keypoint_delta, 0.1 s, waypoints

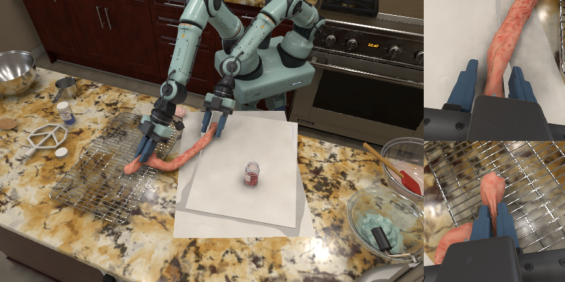R -222 734 610, -47 70 -54, -75 1 66, 11. L -6 752 736, -29 72 -63, -91 0 41, 43. Camera 776, 0 74 68, 100 1 0

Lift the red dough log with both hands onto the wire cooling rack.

R500501499497501503504500497 L500500500504501498496501502
